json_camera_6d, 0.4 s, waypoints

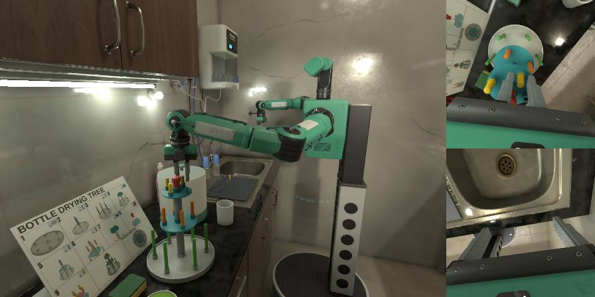R 298 -134 1906, 2 97 23, 35 -22 91, 110. L -146 106 864, 2 97 24, 100 -2 0, 24. Base. Camera 609, -2 -97 -23
{"right": {"position": [0.298, -0.134, 1.906], "rotation": [-0.938, -0.066, 0.341, 0.346, -0.221, 0.912], "gripper": 0.110}, "left": {"position": [-0.146, 0.106, 0.864], "rotation": [-0.009, -0.235, 0.972, 1.000, -0.018, 0.005], "gripper": 0.024}, "base": [0.000, 0.000, 0.000]}

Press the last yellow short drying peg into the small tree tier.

{"right": {"position": [0.298, -0.134, 1.906], "rotation": [-0.938, -0.065, 0.341, 0.347, -0.220, 0.912], "gripper": 0.110}, "left": {"position": [-0.140, 0.076, 0.869], "rotation": [-0.009, -0.236, 0.972, 1.000, -0.017, 0.005], "gripper": 0.024}, "base": [0.000, 0.000, 0.000]}
